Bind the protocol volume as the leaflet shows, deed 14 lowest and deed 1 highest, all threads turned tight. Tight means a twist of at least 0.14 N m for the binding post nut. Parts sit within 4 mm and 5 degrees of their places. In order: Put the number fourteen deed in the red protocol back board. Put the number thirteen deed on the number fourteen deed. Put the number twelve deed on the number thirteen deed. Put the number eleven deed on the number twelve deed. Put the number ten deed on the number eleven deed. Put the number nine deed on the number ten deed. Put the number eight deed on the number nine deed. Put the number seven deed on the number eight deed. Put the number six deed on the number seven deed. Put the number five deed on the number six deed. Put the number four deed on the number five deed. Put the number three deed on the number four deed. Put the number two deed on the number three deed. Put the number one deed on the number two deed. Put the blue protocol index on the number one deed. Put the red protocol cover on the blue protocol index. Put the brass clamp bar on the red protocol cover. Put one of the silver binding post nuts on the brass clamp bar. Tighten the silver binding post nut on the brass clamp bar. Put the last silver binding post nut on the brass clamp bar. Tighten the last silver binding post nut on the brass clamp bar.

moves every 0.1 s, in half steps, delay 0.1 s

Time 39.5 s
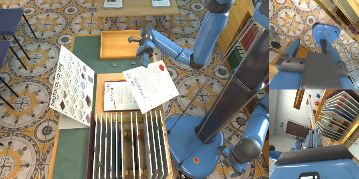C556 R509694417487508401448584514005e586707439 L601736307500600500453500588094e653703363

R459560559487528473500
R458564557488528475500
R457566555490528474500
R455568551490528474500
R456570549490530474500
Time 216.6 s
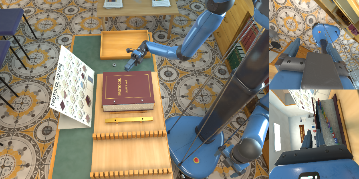C556 R486744457443507418499600509018e570704454 L601736307500600500453500588094e653703363

R500474487510484517500
R501478473514480520500
R502486466516476521500
R503492463515474524500
R501494464515474524500
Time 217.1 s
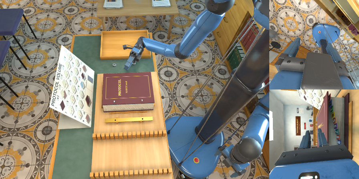C556 R487739451457509410479596519040e566703455 L601736307500600500453500588094e653703363

R501496464515476524500
R503496463515476524500
R503498463515476524500
R503500463516476526500
R502502462515476524500
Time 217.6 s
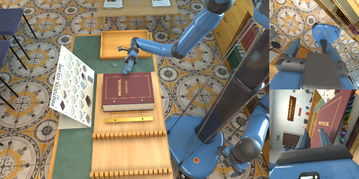C556 R487738441477515404452584525040e562702454 L601736307500600500453500588094e653703363

R502504462514474525500
R501504464514474525500
R501506464515476524500
R501506464515476524500
R503506463514476525500
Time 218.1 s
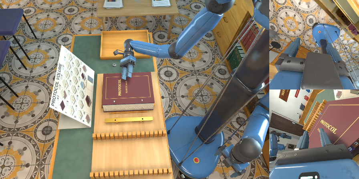C556 R487739432494524403431569522040e559702453 L601736307500600500453500588094e653703363

R502506466514476525500
R502506466514474525500
R502506466514474525500
R502506466515474522500
R500506467515474522500
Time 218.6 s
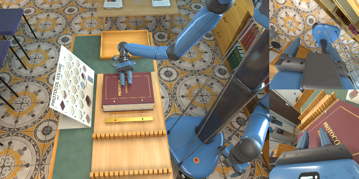C556 R488741421511539409412546509040e555701449 L601736307500600500453500588094e653703363

R500506467514474525500
R503504468512476525500
R503504468513474523500
R501504469513474523500
R500502471513474523500
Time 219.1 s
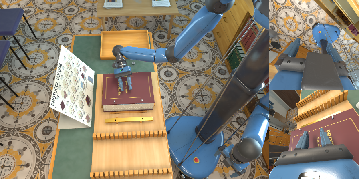C556 R488743412522554419404525490040e553701444 L601736307500600500453500588094e653703363

R502502471513474523500
R502502471511472524500
R502502471510472522500
R501500473512474521500
R501500473513472523500
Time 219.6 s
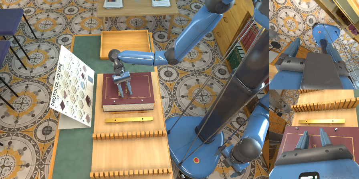C556 R488744404528568433406506467040e552700440 L601736307500600500453500588094e653703363

R501500473513472523500
R502500475512472521500
R503500477510472522500
R502500475510472522500
R503500477511470519500
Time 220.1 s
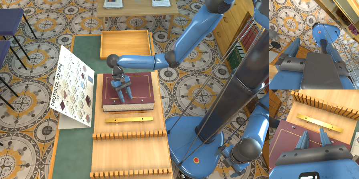C556 R489744397528581449419492442040e552700435 L601736307500600500453500588094e653703363

R503500477513470518500
R501500478511470519500
R502498479511470519500
R504498480511470519500
R504498480511470519500
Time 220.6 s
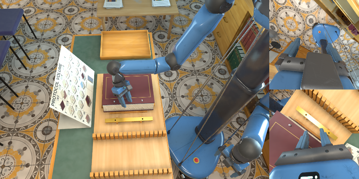C556 R489744390525591467441487420040e552700430 L601736307500600500453500588094e653703363

R504498480513470518500
R504498480513470518500
R504500480512470516500
R502502481512470516500
R502504481512468516500
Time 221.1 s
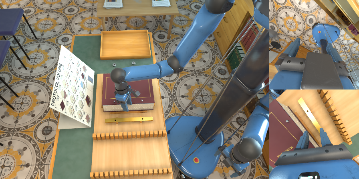C556 R490744385516597484469489406040e554700425 L601736307500600500453500588094e653703363

R503510483512468516500
R503524483512468516500
R504540485512470516500
R503556488509478514500
R503564492506484508500
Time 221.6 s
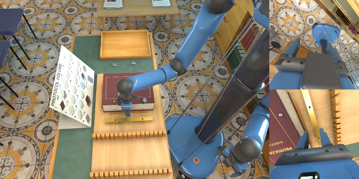C556 R491751380503600498499498400040e558701423 L601736307500600500453500588094e653703363

R503554497
R500536500501498502500
R500518500
hold
hold
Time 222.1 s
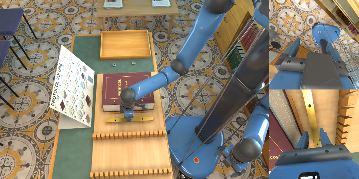C556 R491762380500600501505501400040e559701422 L601736307500600500453500588094e653703363

hold
R499516498
R499532498
R500532500
R500524500
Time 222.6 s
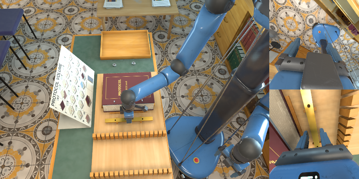C556 R491767379500600500505500400040e558701422 L601736307500600500453500588094e653703363

R500516500
R500512500
R500506500
hold
hold
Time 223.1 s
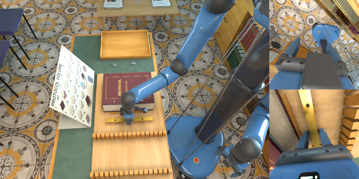C556 R491770379500600500505500400040e558701422 L601736307500600500453500588094e653703363

R500500500500500500460
hold
hold
hold
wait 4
R500488500
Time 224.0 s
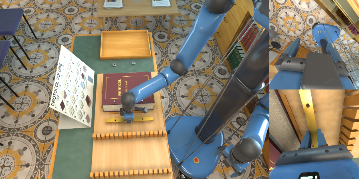C556 R491770379500600500505500400024e558701422 L601736307500600500453500588094e653703363

R501476502
R500460500
R501446502
R500432504
R500426509
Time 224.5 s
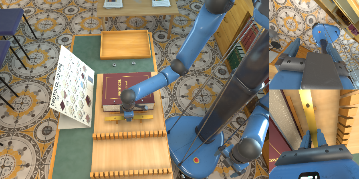C556 R491760380500600500505500400024e559701423 L601736307500600500453500588094e653703363

R499426518
R497432532
R497450550
R496472563
R498492563
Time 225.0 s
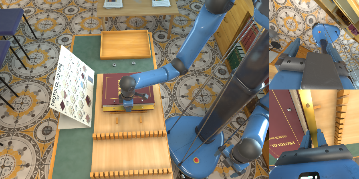C556 R491743389500600500505500400024e560702426 L601736307500600500453500588094e653703363

R499504551
R498506534500500500500
R498506521
R500502509
hold
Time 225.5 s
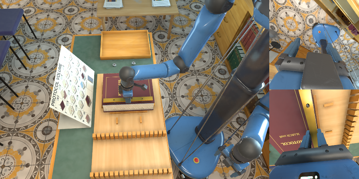C556 R490745399500600500505500400024e562703430 L601736307500600500453500588094e653703363

hold
R500502500
R500506500
R501508502
R502510499
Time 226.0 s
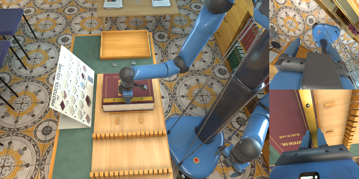C556 R490746399500600500505500400024e563703430 L601736307500600500453500588094e653703363

R502510499
R502510499
R500508500
R500506500
R501504502
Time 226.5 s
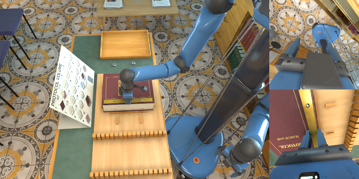C556 R490749399500600500505500400024e563703430 L601736307500600500453500588094e653703363

R503504501
hold
hold
R500498500
hold
R500500500500500500516
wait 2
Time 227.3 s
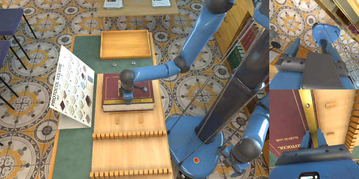C556 R490751399500600500505500400024e563703430 L601736307500600500453500588094e653703363

hold
hold
hold
R501496502
R498482505
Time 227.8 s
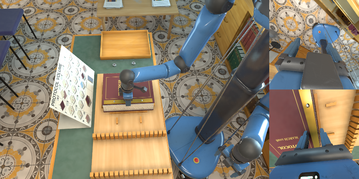C556 R490750399500600500505500400040e563703430 L601736307500600500453500588094e653703363

R495468513500498500500
R489466538500494500500
R483472563500490500500
R477484583500486500500
R473496594500484500500
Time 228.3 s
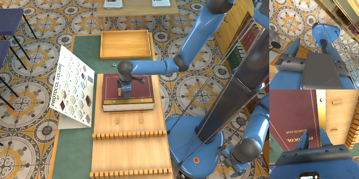C556 R487743412500600500512500401040e562703433 L601736307500600500453500588094e653703363

R471504599500482500500
R469508600502482499500
R470510597503484501500
R470510597501484502500
R471512599500484500500
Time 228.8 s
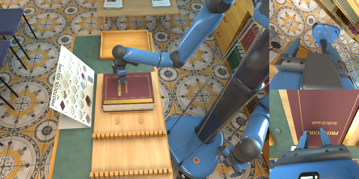C556 R478745440500600499528499404040e557702439 L601736307500600500453500588094e653703363

R471512599502484499500
R473514598503484501500
R470514597501484502500
R470518597501484502500
R472522597503484501500
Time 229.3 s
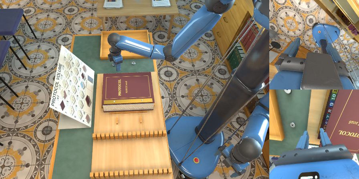C556 R470750467500600499543499410040e548698448 L601736307500600500453500588094e653703363

R473530594502484499500
R474538587502484499500
R480550566501488502500
R485556544501494502500
R492550521
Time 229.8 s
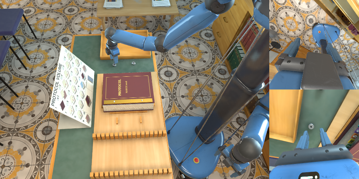C556 R464762488500600499553499415040e538691458 L601736307500600500453500588094e653703363

R496538506503498501500
R500520500
hold
hold
hold
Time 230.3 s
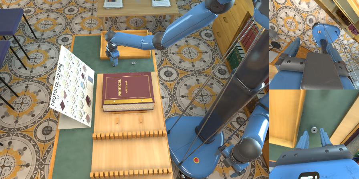C556 R464767489500600500554500416040e536690459 L601736307500600500453500588094e653703363

R500516500
R500530500
R500530500
R500522500
R502516499
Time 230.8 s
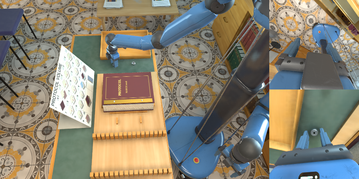C556 R464773489500600500554500416040e534688460 L601736307500600500453500588094e653703363

R500510500
R500506500
hold
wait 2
R500500500500500500460
hold
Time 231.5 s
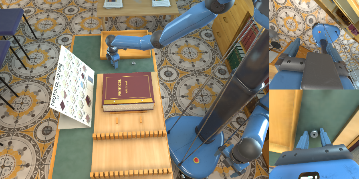C556 R464775489500600500554500416040e533688460 L601736307500600500453500588094e653703363

hold
hold
hold
hold
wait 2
R501482497
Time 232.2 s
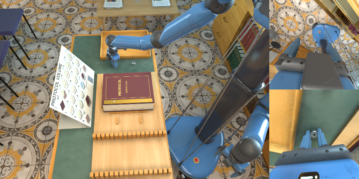C556 R464775489500600500554500416025e533688460 L601736307500600500453500588094e653703363

R499464494
R499448483500496500500
R498436468500490500500
R497430446499484498500
R497432427499478498500
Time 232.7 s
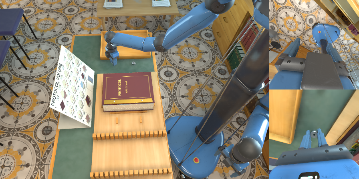C556 R463760481500600500560501420025e539692455 L601736307500600500453500588094e653703363

R497440413499474498500
R498446409497474499500
R498454406497472499500
R500460401500470500500
R504466399500470500500
